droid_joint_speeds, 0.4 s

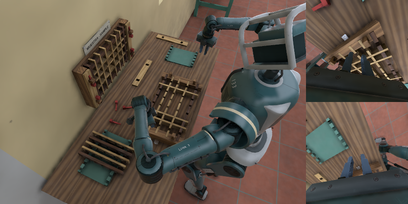R joints 79 70 -79 109 -93 93 -50, 420 -340 172, 0 0 -100, -100 1 0, 22. L joints 83 66 -94 113 -82 78 -79, 379 255 121, -14 -22 -97, 83 -56 0, 24. Torso joints 413. Base. Camera 59 678 1039, 35 -47 -81, -79 -61 1

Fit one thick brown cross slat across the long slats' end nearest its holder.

[0.00, 0.00, 0.00, 0.00, 0.00, 0.00, 0.00, 0.80, -0.05, 0.35, 0.09, -0.27, -0.01, -0.20, 0.81, 0.78, 0.000, 0.000, 0.000, 0.000]
